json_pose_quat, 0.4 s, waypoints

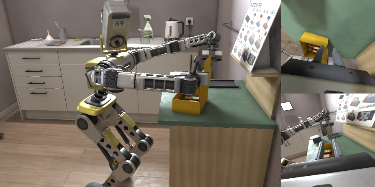R 554 -158 1034, 2 100 -6, 100 -1 5, 28. L 562 183 943, 1 -47 -88, 100 5 -1, 30. Base. Camera 722 -1190 1348, -38 85 -37, 92 39 -4
{"right": {"position": [0.554, -0.158, 1.034], "rotation": [0.469, -0.505, -0.524, -0.501], "gripper": 0.028}, "left": {"position": [0.562, 0.183, 0.943], "rotation": [0.171, 0.669, 0.703, -0.169], "gripper": 0.030}, "base": [0.000, 0.000, 0.000]}

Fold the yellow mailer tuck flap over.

{"right": {"position": [0.560, -0.153, 1.038], "rotation": [0.493, -0.508, -0.491, -0.508]}, "left": {"position": [0.571, 0.178, 0.943], "rotation": [0.167, 0.698, 0.675, -0.171]}}
